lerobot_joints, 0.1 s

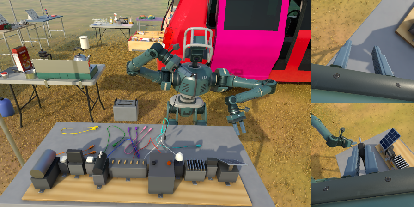R joints 129 46 -87 79 -37 71 -27, 476 -119 523, 25 83 -50, 96 -29 -1, 12. L joints 105 54 -108 129 -126 89 105, 464 254 135, 56 30 -77, 46 -89 0, 42. Torso joints 310. Base. Camera 1382 -291 894, -85 0 -52, -1 100 2
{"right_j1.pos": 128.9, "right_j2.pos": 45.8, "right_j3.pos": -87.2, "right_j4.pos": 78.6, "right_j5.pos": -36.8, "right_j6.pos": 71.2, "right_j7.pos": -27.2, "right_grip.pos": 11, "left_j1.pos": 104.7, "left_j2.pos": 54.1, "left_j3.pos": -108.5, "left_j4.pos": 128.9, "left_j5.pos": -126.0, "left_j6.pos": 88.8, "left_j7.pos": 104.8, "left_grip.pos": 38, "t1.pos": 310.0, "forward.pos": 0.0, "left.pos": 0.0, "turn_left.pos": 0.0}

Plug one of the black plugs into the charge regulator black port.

{"right_j1.pos": 129.1, "right_j2.pos": 43.2, "right_j3.pos": -85.4, "right_j4.pos": 73.0, "right_j5.pos": -35.1, "right_j6.pos": 74.6, "right_j7.pos": -29.1, "right_grip.pos": 0, "left_j1.pos": 103.7, "left_j2.pos": 55.0, "left_j3.pos": -109.1, "left_j4.pos": 129.3, "left_j5.pos": -127.2, "left_j6.pos": 89.4, "left_j7.pos": 106.4, "left_grip.pos": 38, "t1.pos": 309.9, "forward.pos": 0.0, "left.pos": -0.2, "turn_left.pos": 0.0}
